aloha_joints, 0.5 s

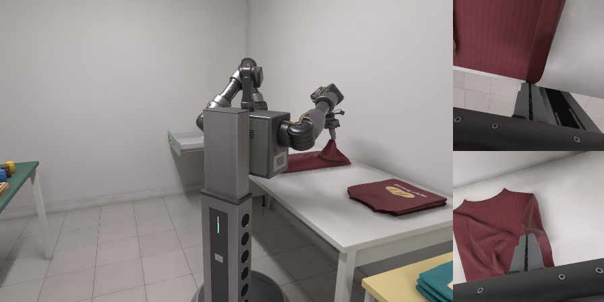R joints 114 2 -125 52 -75 20 -9, 717 -188 1025, 28 -19 -94, -54 -84 0, 2. L joints 139 -6 -129 144 -28 3 11, 294 84 941, 1 -1 -100, -55 -84 0, 2. Torso joints 676. Base. Camera -1093 -762 1440, 76 59 -27, 61 -79 -1
[2.425, -0.106, -2.247, 2.510, -0.486, 0.045, 0.184, 0.02, 1.986, 0.035, -2.182, 0.911, -1.303, 0.347, -0.152, 0.02, 0.676, 0.000, 0.000, 0.000]

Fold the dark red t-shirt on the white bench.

[2.432, -0.110, -2.265, 2.509, -0.465, 0.043, 0.182, 0.01, 1.984, 0.034, -2.179, 0.918, -1.297, 0.330, -0.140, 0.00, 0.677, 0.000, 0.000, 0.000]
